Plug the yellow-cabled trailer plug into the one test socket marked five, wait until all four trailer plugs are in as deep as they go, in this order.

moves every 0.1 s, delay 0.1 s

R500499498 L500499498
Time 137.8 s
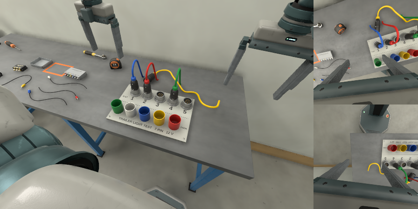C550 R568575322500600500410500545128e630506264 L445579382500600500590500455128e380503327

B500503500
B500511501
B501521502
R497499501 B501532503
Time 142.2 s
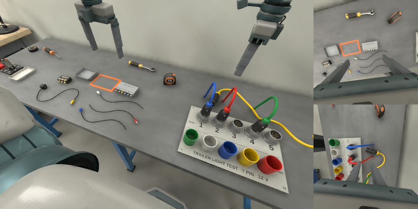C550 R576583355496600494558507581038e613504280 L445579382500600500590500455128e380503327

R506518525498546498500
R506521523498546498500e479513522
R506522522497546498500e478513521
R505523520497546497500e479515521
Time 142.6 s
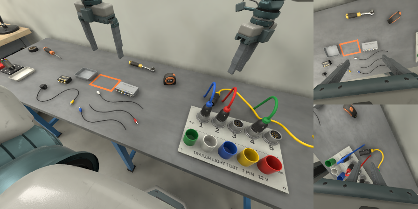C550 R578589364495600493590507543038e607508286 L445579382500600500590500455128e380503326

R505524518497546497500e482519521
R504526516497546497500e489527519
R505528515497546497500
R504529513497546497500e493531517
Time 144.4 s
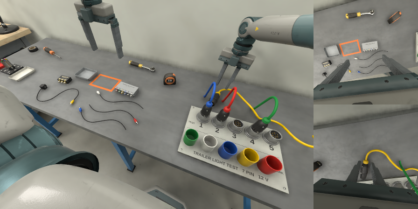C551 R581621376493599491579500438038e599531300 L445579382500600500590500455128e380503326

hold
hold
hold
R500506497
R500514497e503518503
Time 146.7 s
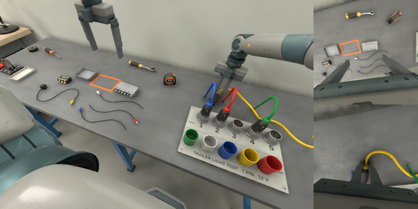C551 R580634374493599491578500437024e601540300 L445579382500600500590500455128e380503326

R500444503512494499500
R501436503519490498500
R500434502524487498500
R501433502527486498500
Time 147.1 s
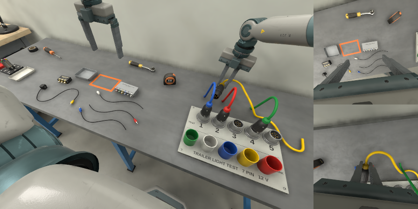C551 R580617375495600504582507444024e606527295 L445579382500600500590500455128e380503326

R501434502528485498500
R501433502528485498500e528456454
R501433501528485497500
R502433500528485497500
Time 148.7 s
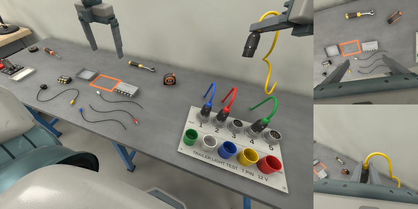C550 R584552375478553582597521512024e637500245 L445579382500600500590500455128e380503327

hold
hold
hold
hold
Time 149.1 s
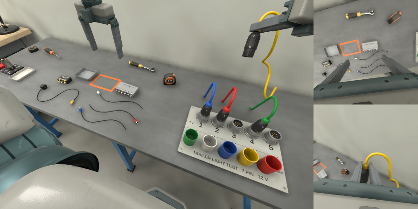C550 R584551375478552582597521512024e637500245 L445579382500600500590500455128e380503327

hold
hold
hold
hold
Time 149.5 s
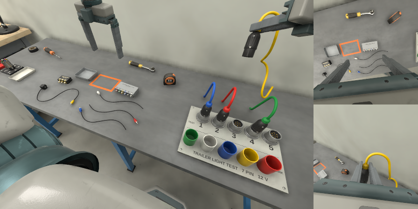C550 R584552375478553582597521512024e637500245 L445579382500600500590500455128e380503327

hold
hold
hold
hold
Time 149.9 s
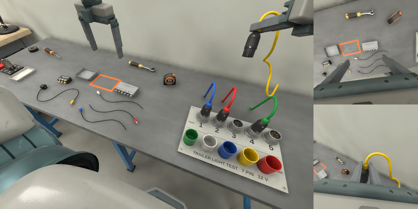C550 R584552375478553582597521512024e637500245 L445579382500600500590500455128e380503327

hold
hold
hold
hold
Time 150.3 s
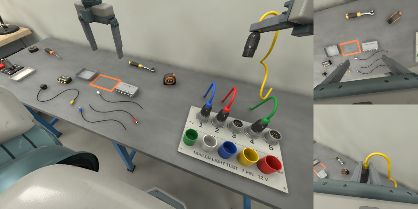C550 R584552375478553582597521512024e637500245 L445579382500600500590500455128e380503327

hold
hold
hold
hold
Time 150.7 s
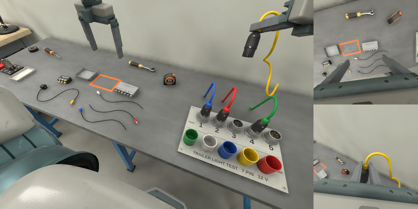C550 R584552375478553582597521512024e637500245 L445579382500600500590500455128e380503327

hold
hold
hold
hold
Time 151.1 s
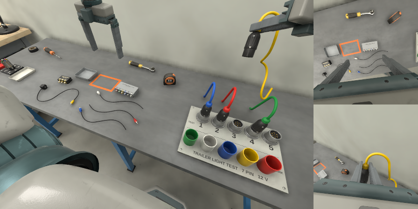C550 R584552375478553582597521512024e637500245 L445579382500600500590500455128e380503327

hold
hold
hold
hold
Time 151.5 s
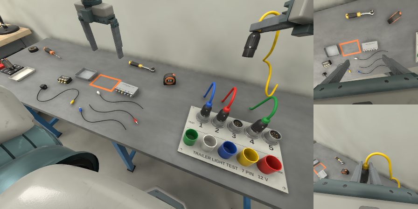C550 R584552375478553582597521512024e637500245 L445579382500600500590500455128e380503327

hold
hold
hold
hold
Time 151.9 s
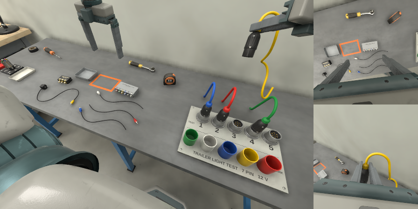C550 R584552375478553582597521512024e637500245 L445579382500600500590500455128e380503327

hold
hold
hold
hold
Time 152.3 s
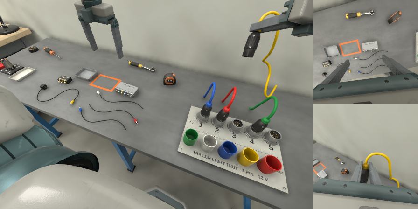C550 R584552375478553582597521512024e637500245 L445579382500600500590500455128e380503327

hold
hold
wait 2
R501498497
R506498489502499499500
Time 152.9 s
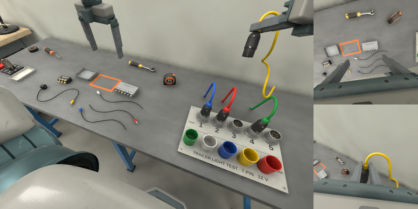C550 R584552375478553582597521512024e637500245 L445579382500600500590500455128e380503327

R513497478505497499500
R523496463508495499500
R530496451511494499500e532526443
R534498443512493499500
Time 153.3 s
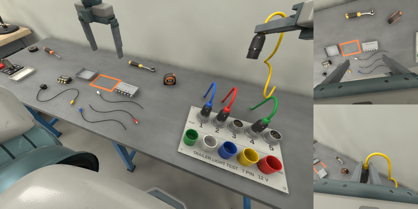C550 R588551370477549584597520515024e642503238 L445579382500600500590500455128e380503327

R535501441512492499500e532539428
R534504440512492498500e530552428
R533508441513492498500e527563427
R531511444512493498500e520564432
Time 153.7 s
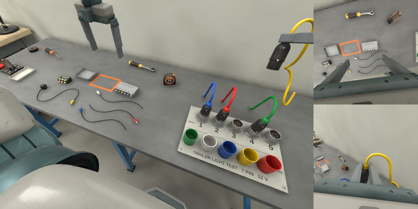C550 R599551353470538587595516525024e653515216 L445579382500600500590500455128e379503327

R528514447512493499500e513564436
R525516452511494499500e507560442
R520519458510494499500
R518520462509495499500
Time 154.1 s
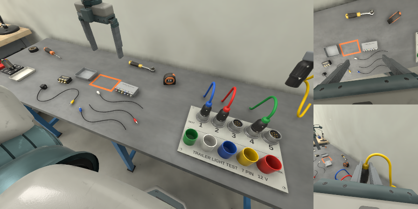C550 R609556334464526589593511535024e658540190 L445578382500600500590500455128e379503327

R514523466509495498500
R512524470508495498500
R510525473508495498500
R509526476508496498500
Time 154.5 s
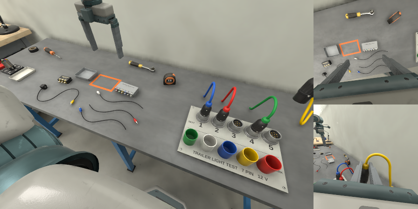C550 R614563325459519589591507540024e657550181 L445579382500600500590500455128e380503327

R507528478508496499500
R505532480507496499500
R503534482507496499500
R502539484506497499500
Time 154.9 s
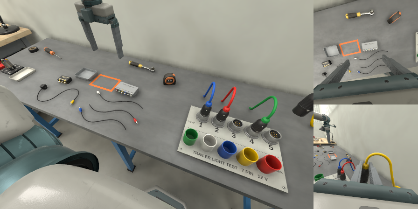C550 R616572318455513588589503545024e655556174 L445579382500600500590500455128e380503327

R500545486
R498547489
R496543492
R495536494
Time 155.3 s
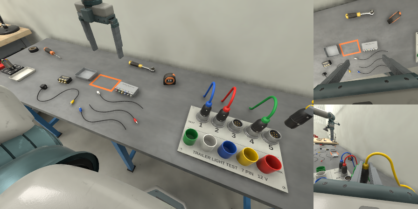C550 R617586314453509588588500547024e655560172 L445579382500600500590500455128e380503327

R495530496
R496522497
hold
R498505499
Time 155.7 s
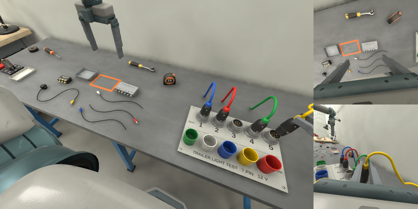C550 R615597312453509588588500547024e655563173 L445579382500600500590500455128e380503327

hold
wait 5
R499499500
hold
hold
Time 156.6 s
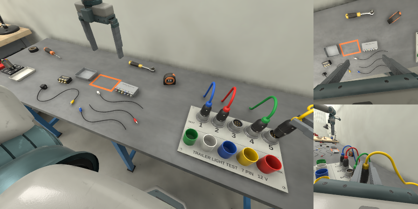C550 R615598312453509588588500547024e655563173 L445579382500600500590500455128e380503327

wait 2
R499500500501500500500
R499503501
R500505502501499501500
R500506501
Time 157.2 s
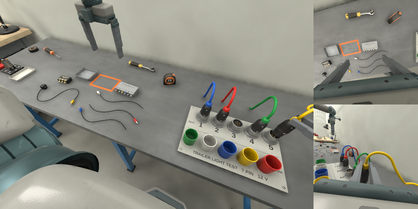C550 R615599313453508588588499547024e655564174 L445579382500600500590500455128e380503327

R500506500
R499506499
R499506499
R499507499
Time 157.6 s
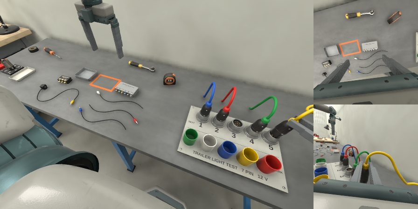C550 R615601313452508587588500548024e655565175 L445579382500600500590500455128e380503327

R500507499
R499507499
R499507499
hold
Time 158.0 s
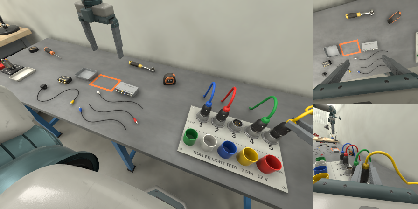C550 R615604313452508587588500548024e655567176 L445579382500600500590500455128e380503327

R499502499
hold
hold
hold
R501506499499500499500
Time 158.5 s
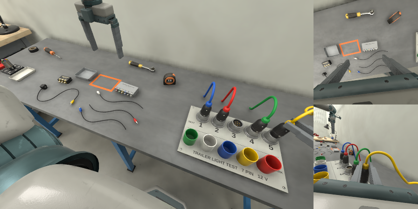C550 R615605313452508587588500548024e655567176 L445579382500600500590500455128e380503327

R502512499498500499500e502499505
R503518499497501499500e501503506
R505525500496501498500e502502506
R506530500494501498500e501505506
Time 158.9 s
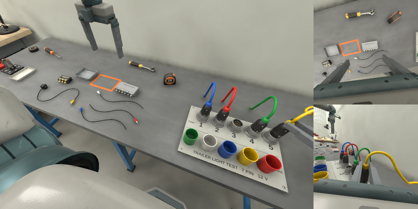C550 R616606314453508588588500547024e656567177 L445579382500600500590500455128e380503328

R506529499494501497500
R507530499
R507532499493502497500
hold
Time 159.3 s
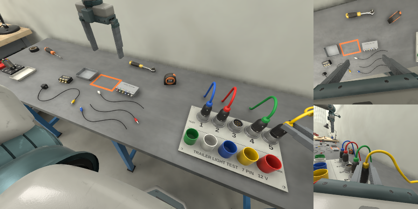C550 R617608314452508588588500548024e657568179 L445579383500600500590500455128e382503329

hold
hold
hold
R505521499495502497500
R503515499496501498500
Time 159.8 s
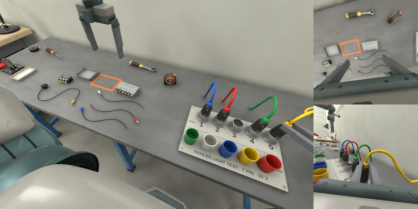C550 R617609314452508588588501548024e657569179 L445579383500600500590500455128e382503329

R501509499498500498500
R499503499499500499500
R498499498500499499500
R497496498501499500500
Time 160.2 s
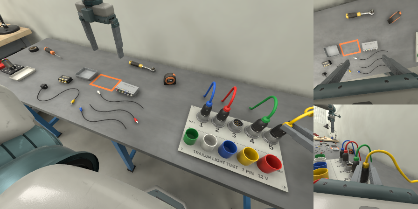C550 R616609314452508588588500548024e656568178 L445579383500600500590500455128e381503328

hold
R497495498
hold
hold
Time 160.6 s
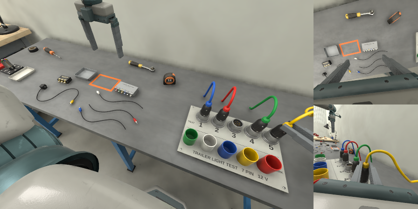C550 R615609313452508587588500548024e655568177 L445578382500600500590500455128e379503327

R498497499501499500518
R498499499
R500504499499500499500
R502505498
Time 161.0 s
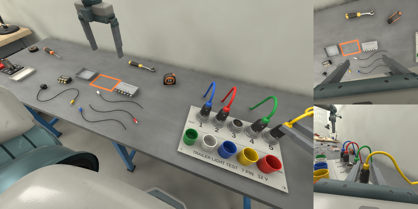C550 R615608313451507587587500549042e656568177 L445578382500600500590500455128e380503327

R506503491
R510499482
R515492470
R519485463
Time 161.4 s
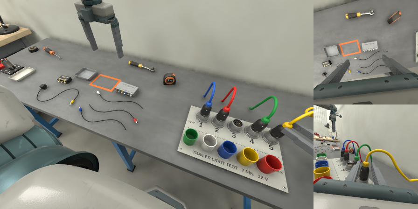C550 R618609309452508587588500548042e655565173 L445578382500600500590500455128e380503327

R519475462
R517467467
R511464477
R506468486
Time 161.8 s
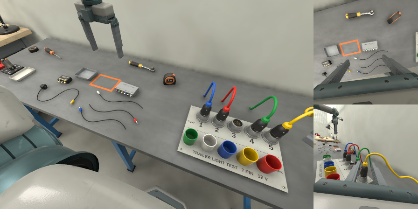C550 R623601299452508587588500548042e652558165 L445578382500600500590500455128e380503328

R502478493
hold
hold
hold
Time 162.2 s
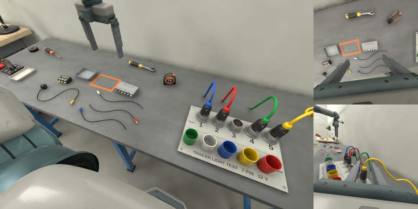C550 R624595297452508587588500548042e650553161 L445578382500600500590500455128e380503328

hold
hold
hold
hold
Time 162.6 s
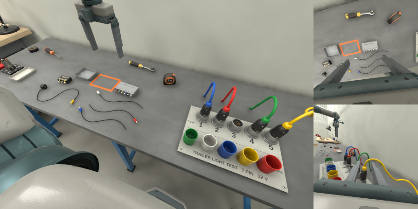C550 R624594297452508587588500548042e650553161 L445578382500600500590500455128e380503328

hold
hold
hold
hold
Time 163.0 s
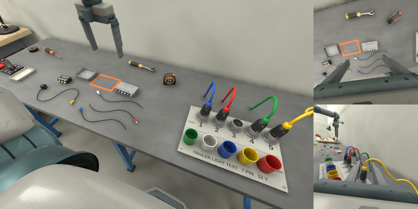C550 R624595297452508587588500548042e650553161 L445578382500600500590500455128e380503328

hold
hold
hold
hold
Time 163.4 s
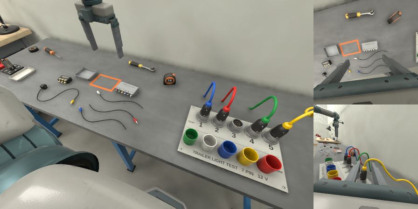C550 R624595297452508587588500548042e650554161 L445578382500600500590500455128e380503328

hold
hold
hold
hold
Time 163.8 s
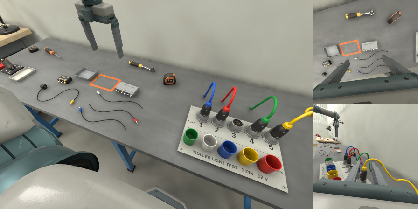C550 R624595297452508587588500548042e650554161 L445578382500600500590500455128e380503328

done
